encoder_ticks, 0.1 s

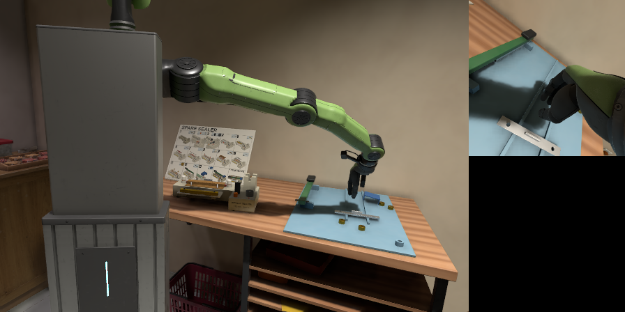R joints -52 79 29 50 98, 171 -779 903, 3 4 -100, 93 -38 1, 16, tips 15 32 124, 24 62 126, 6 62 126, -10 40 66. Torso joints 737. Base. Camera -801 -209 1235, 97 -12 -20, -11 -99 4
1461,2942,2375,2611,3158,16,15,32,124,24,62,126,6,62,126,-10,40,66,737,0,0,2048

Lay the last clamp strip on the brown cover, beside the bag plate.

1442,2925,2336,2619,3143,16,15,31,124,24,63,126,6,62,126,-10,40,66,737,0,0,2048
